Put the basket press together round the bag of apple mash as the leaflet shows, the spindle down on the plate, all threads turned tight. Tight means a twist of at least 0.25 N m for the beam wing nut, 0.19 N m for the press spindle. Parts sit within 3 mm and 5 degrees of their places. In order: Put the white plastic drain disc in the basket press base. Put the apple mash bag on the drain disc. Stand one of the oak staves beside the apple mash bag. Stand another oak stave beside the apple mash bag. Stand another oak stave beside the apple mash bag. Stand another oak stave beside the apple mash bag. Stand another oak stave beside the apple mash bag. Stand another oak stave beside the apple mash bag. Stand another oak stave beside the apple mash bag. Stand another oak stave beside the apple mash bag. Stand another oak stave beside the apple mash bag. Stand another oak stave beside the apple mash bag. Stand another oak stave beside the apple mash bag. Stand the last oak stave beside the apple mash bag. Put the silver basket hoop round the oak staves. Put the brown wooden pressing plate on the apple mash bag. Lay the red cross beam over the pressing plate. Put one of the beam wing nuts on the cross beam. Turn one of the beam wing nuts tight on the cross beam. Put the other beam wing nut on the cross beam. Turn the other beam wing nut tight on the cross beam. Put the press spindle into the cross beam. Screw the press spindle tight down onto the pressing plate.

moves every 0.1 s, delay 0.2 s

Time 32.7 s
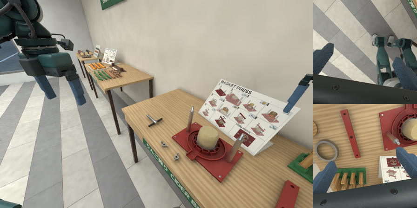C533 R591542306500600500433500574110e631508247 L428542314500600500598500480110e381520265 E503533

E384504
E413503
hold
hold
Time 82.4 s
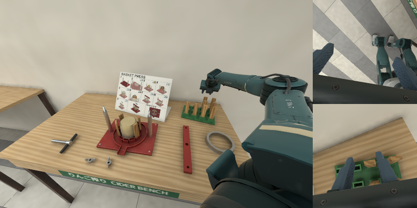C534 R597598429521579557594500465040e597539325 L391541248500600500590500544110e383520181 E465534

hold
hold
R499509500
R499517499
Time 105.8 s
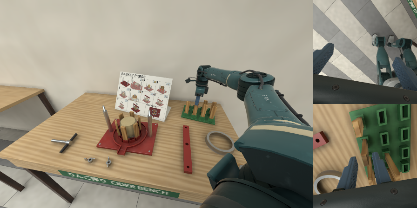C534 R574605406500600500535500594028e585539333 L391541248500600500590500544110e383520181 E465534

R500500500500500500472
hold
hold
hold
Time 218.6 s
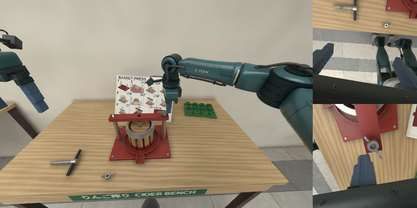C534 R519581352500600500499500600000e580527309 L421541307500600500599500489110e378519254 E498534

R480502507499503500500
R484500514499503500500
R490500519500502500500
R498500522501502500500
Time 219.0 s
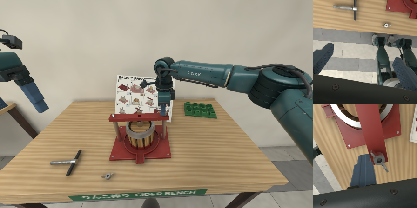C534 R511582354500600499503501600000e571528310 L421541307500600500599500489110e378519254 E498534

R505500523501502500500
R513500519501502500500
R520500512501502500500
R523501503500503500500
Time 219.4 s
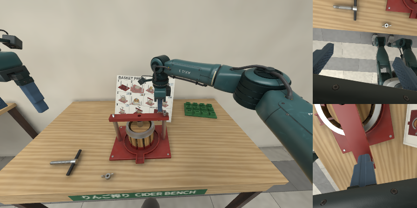C534 R512582362500600499505500600000e567529311 L421541307500600500599500489110e378519254 E498534

R523501495500503500500
R520501488
R514500481500502499500
R505499477500503499500
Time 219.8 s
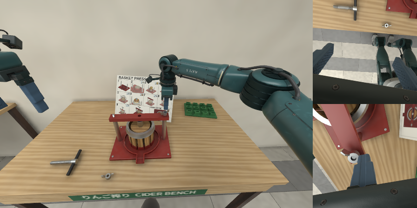C534 R521583361499600500509500600000e576529310 L421542307500600500599500489110e378519254 E498534

R496500476
R487500481500502500500
R481500487499502500500
R478500495499502500500
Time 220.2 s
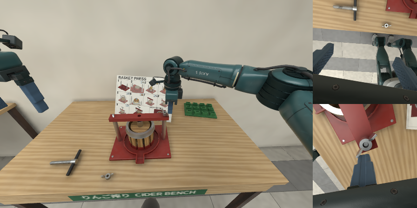C534 R521583353500600500512500599000e581528309 L421541307500600500599500489110e378519254 E498534

R477500503500502500500
R480500511500502501500
R486500518500502501500
R495501522500503500500
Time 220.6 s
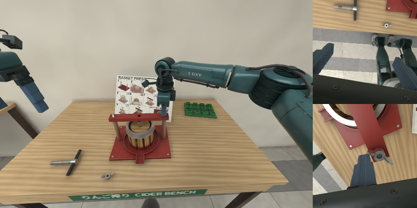C534 R512583352500600500516500599000e572528310 L421541307500600500599500489110e378519254 E498534

R503501523
R511501520501502500500
R518500515501503500500
R522500507
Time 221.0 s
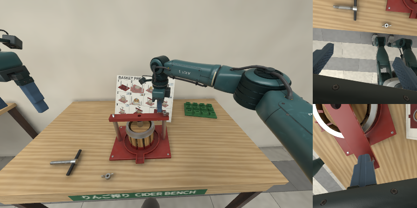C534 R511583361500600499519501598000e566529311 L421541307500600500599500489110e378519254 E498534

R523500499500502500500
R521500490500503500500
R520501485501503499500e527494495
R516503480500502498500
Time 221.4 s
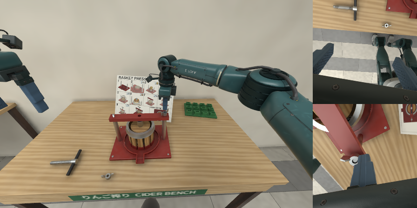C534 R518583362499600499522501598000e575529310 L421542307500600500599500489110e378519254 E498534

R512504476499503497500
R505505474
R499506472495502495500
R491506475
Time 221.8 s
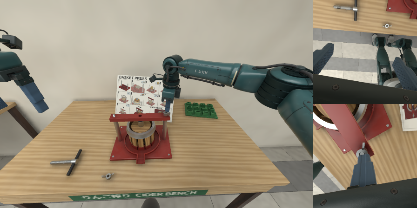C534 R519581357496600505527496596000e582527307 L421542307500600500599499489110e379519253 E498534

R485506479493501496500
R481507487
R484506507496502499500
R490506518497502500500
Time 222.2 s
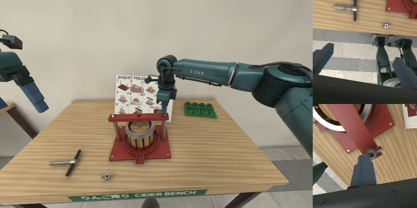C534 R512582354500600503530498595000e574527310 L421541307500600500599500489110e378520255 E498534

R499504522498502500500
R508499519500502500500
R515499515500502500500
R520501509500502500500
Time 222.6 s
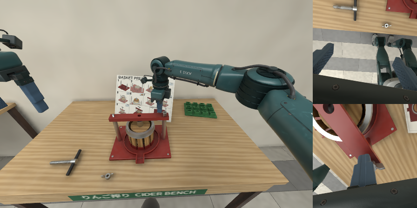C534 R511583360500600500533501595000e567529311 L421541307500600500599500489110e378519254 E498534

R522501501500503500500
R521500492
R520500486500503499500
R512500480500503499500
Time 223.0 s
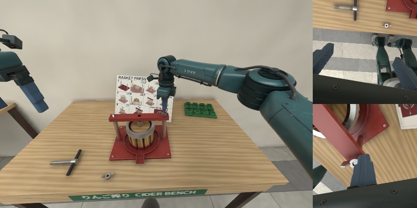C534 R519583363499600500536501593000e574529310 L421541307500600500599500489110e378519254 E498534

R503500477
R493500478500502500500
R485500481499502500500
R479500489499502500500
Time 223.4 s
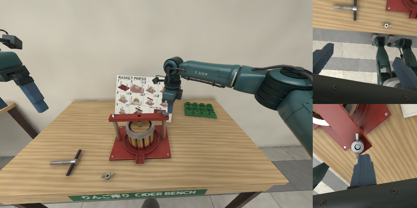C534 R522584354500600500540500592000e581528308 L421541307500600500599500489110e378519254 E498534

R477500497500502500500
R478500506500503500500
R481500513
R488500519500502501500
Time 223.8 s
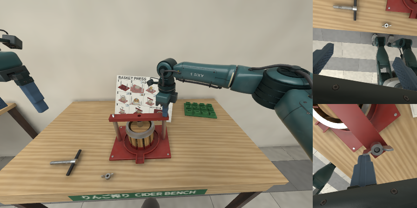C534 R513583352500600500543500590000e574528310 L421541307500600500599500489110e378519254 E498534

R496500522500502501500
R506500522500502500500
R513500519501502500500
R519501514501503500500
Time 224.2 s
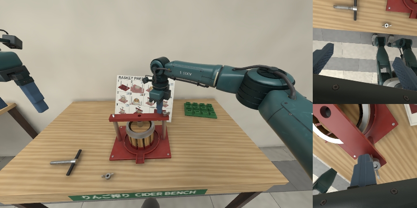C534 R510584359500600499545501589000e567529311 L421541307500600500599500489110e378519254 E498534

R523501506501503500500
R523501496500502500500
R521500489500502500500
R514500489500502499500
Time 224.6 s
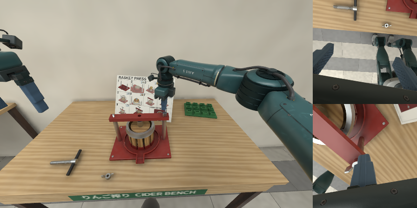C534 R519584363499600500549500587000e573529310 L421541307500600500599500489110e378519254 E498534

R506500494
hold
hold
R498494501
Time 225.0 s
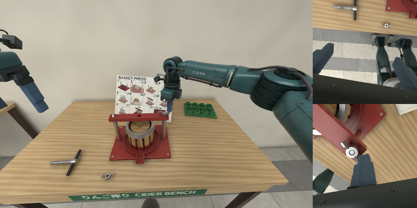C534 R523584360500600500550500586000e578529309 L421541307500600500599500489110e378519254 E498534

R495489500500500500532
R487491495e492492500
R481497490
R485503491
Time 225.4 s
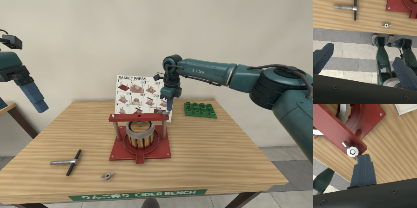C534 R520581359500600500550500586008e576527309 L421541307500600500599500489110e378519254 E498534

R494506496
R500510500
R501513501
R500513500
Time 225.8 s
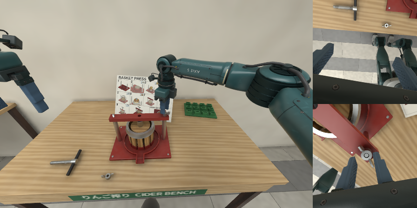C534 R516583357500600500550500586032e574527310 L421541307500600500599500489110e378519254 E498534

R500509500
R500504500
hold
R500501500500500500475
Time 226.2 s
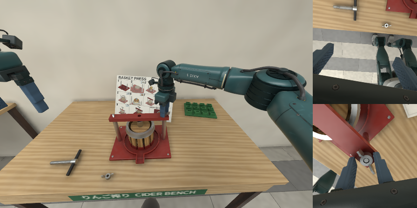C534 R516587357500600500550500586032e574529310 L421541307500600500599500489110e378519254 E498534

hold
R500500500
hold
R499500498499502500500
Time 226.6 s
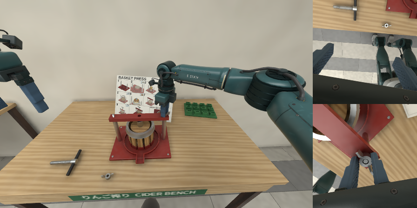C534 R516587358500600500551500586020e574529310 L421542307500600500599500489110e378519254 E498534

R499500498499518500500
R499500498500536500500
R499500498500544500500
R499500498500545500500
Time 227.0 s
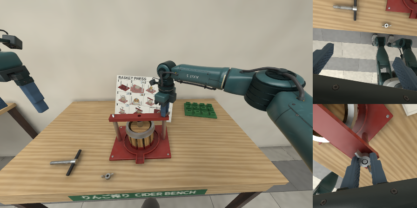C534 R516587358500600500565500576020e574529310 L421542307500600500599500489110e378519254 E498534

R499500498500546500500
R499500498500545500500
R499500498499538500500
R499500498499530500500
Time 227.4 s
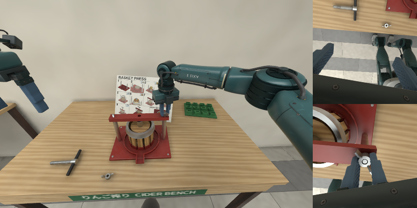C534 R516587358500600500599500511020e574528310 L421542307500600500599500489110e378519254 E498534

R499500498500524500500
R499500498500520500500e499494499
R499500498499516500500
R499500498499513500500
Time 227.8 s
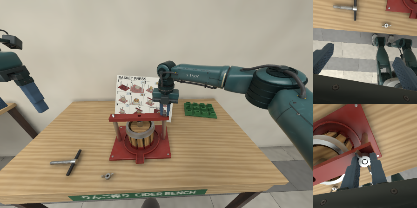C534 R516587358500600501597500477020e574527310 L421542307500600500599500489110e378519254 E498534

R499500498499509500500
R499500498500506500500
hold
R499500498499501500500
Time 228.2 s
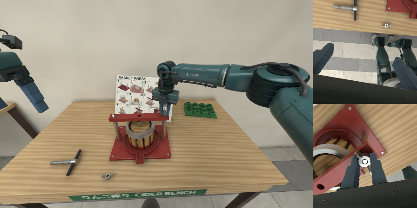C534 R516587358500600500592500461020e573526310 L421541307500600500599500489110e378519254 E498534

hold
hold
R499500498499507500500
R499500498499514500500
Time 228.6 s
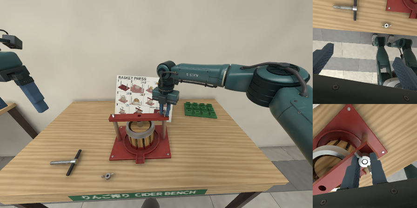C534 R516587358500600500591500458020e573526310 L421541307500600500599500489110e378519254 E498534

R499500498500516500500
R499500498500516500500
R499499498499517500500
R499499498499516500500
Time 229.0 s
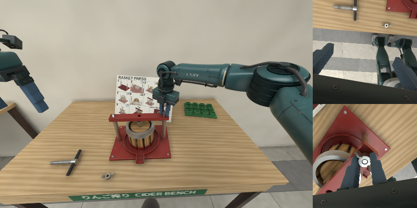C534 R516587358500600500578500438020e573526309 L421541307500600500599500489110e378519254 E498534

R499499498499510500500
hold
hold
R499499498500507500500
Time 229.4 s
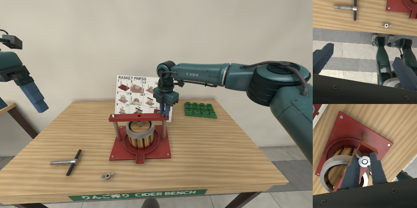C534 R516587358500600500570500429020e573525309 L421541307500600500599500489110e378519254 E498534

R499499498500514500500
R499499498499516500500
R499499498499516500500
R500499498500517500500
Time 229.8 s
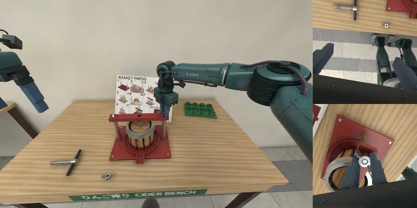C534 R516587358500600500558500419020e573525309 L421541307500600500599500489110e378519254 E498534

R500499498500516500500
R500499498499510500500
hold
hold
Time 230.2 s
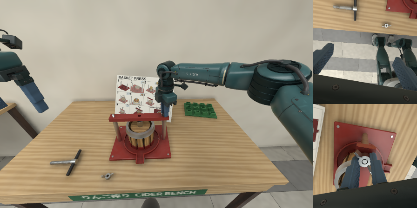C534 R516587358500600500541500409020e573524309 L421542307500600500599500489110e378519254 E498534

R500499498500507500500
R500499498500514500500
R500499498499516500500
R500499498499516500500
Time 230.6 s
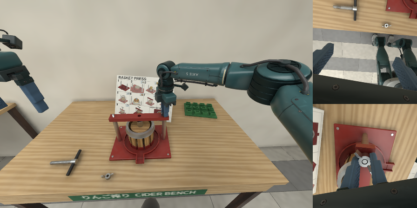C534 R516587358500600500528500404020e573524309 L421542307500600500599500489110e378519254 E498534

R500499498500517500500
R500499498500516500500
R500499498499510500500
hold
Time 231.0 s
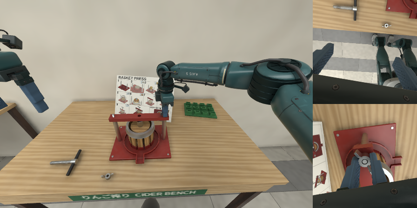C534 R516587358500600500508500400020e573524309 L421542307500600500599500489110e378519254 E498534

hold
R500499498500507500500
R500499498500514500500
R500499498499517500500
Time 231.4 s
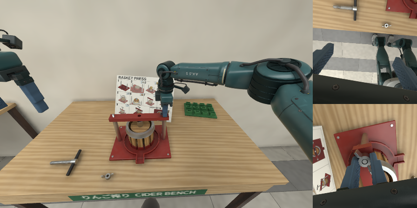C534 R516587358500600500501500400020e572523309 L421542307500600500599500489110e378519254 E498534

R500499498500517500500
R500499498500516500500
R500499498499515500500
R500499498500510501500
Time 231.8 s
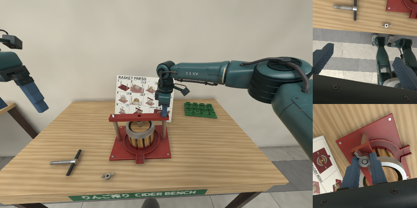C534 R516587358500600500477500403020e572523309 L421542307500600500599500489110e378519254 E498534

hold
R500499497499501500500
hold
hold
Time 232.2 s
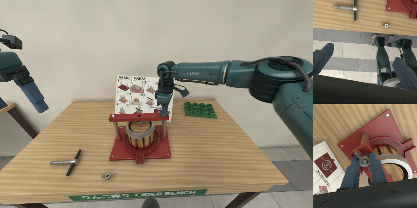C534 R516587358500600501469500405020e573523309 L421542307500600500599500489110e378519254 E498534

R500499497499507500500
R500499497499514500500
R499500497499515500500e497494499
R499500496499515500500e487475495
R499500496499515500500e475458488
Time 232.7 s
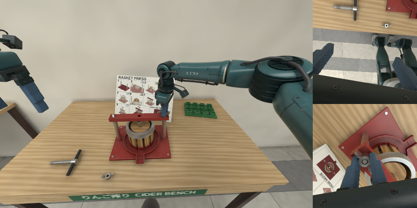C534 R516587358500600501455500411020e572522309 L421542307500600500599500489110e378519254 E498534

R500500497499516500500e468457485
R500500497499512499500e476474489
hold
hold
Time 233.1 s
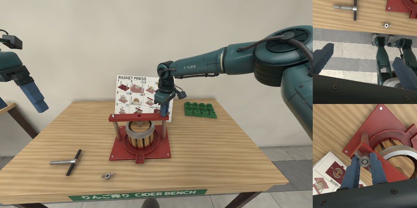C534 R516587358499600500438500422020e562507304 L421542307500600500599500489110e378519254 E498534

hold
R500500497499507500500e486489494
R501499499498512500500e478486491
R501499499498509500500
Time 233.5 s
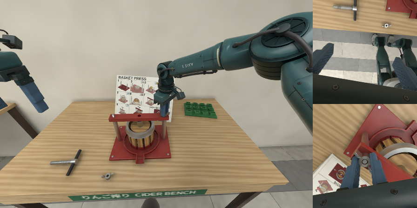C534 R516587358499600500434500425020e559505303 L421541307500600500599500489110e378519254 E498534

R501499499499503500500
hold
hold
hold
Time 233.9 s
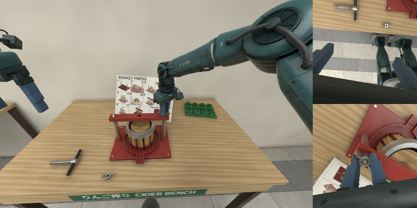C534 R516587358499600499429499430020e556503301 L421541307500600500599500489110e378519254 E498534

R501499499500500500514
hold
hold
hold
R500497501
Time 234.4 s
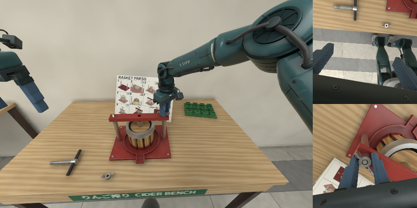C534 R516587358499600500429499430033e556503301 L421541307500600500599500489110e378519254 E498534

R500491500
R500486500
R501484499
R501488500500488500500e508499500
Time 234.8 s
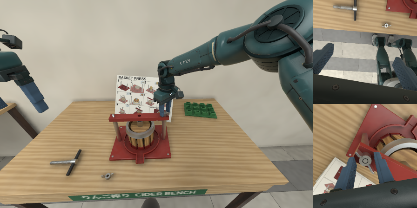C534 R516584358499600499429499430034e557501301 L421541307500600500599500489110e378519254 E498534

R500494499499467500500e518511508
R500499500500453500500e523519512
R501500501500449501500
R500500500500448501500e516518508
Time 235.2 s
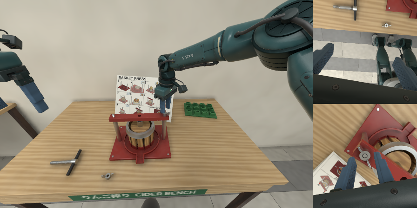C534 R516580357499600499454499411034e563505303 L421542307500600500599500489110e378520254 E498534

R499500500500447501500
R500501500500447501500
R500500500501448501500
R500500500501448500500
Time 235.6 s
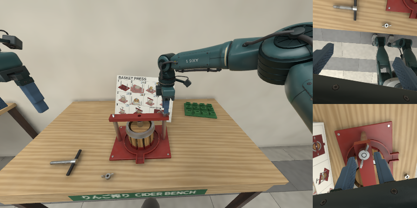C534 R517580358499600499530499405034e568511306 L421542307500600500599500489110e378519254 E498534

R500500500500447500500
R499500500500447501500
R500500500500447501500
R500500500500448500500
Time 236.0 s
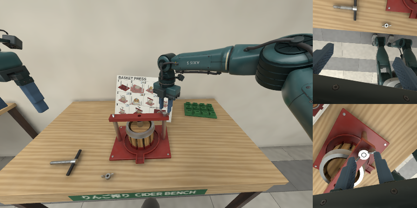C534 R517580358499600499593500463034e570515307 L421542307500600500599500489110e378519254 E498534

R500500500500448500500
R500500500500447501500
R500500500500447501500
R500502500501459501500
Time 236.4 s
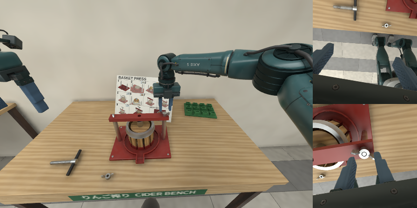C534 R517580358500600499595501530034e572518308 L421542307500600500599500489110e378519254 E498534

R500505500500480500500
R500508500500495500500
R500512500
R500513500
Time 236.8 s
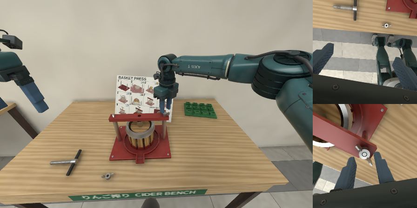C534 R517582358500600499571501570034e572520308 L421542307500600500599500489110e378519254 E498534

R500511500
R500507500
hold
hold
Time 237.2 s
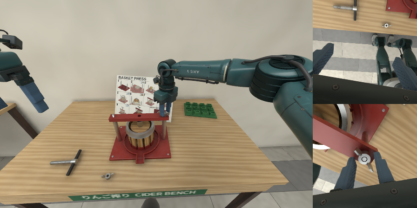C534 R517587357500600499571501570034e573522309 L421542307500600500599500489110e378519254 E498534

R500500500500500500474
hold
hold
hold
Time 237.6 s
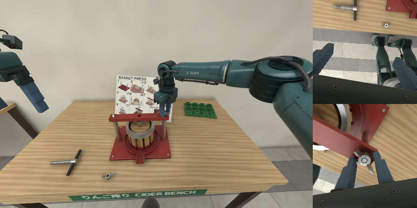C534 R517587357500600499571501570020e573523309 L421542307500600500599500489110e378519254 E498534

R500500500500501500500e499496499
R500500500500508500500
R500500500500515500500
R500500501500518500500
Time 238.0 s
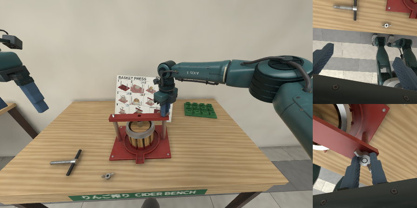C534 R517587357499600499573501569020e572521309 L421542307500600500599500489110e378519254 E498534

R500500501500519500500
R500500501500519500500
R500500501500519500500
R501499501500519500500
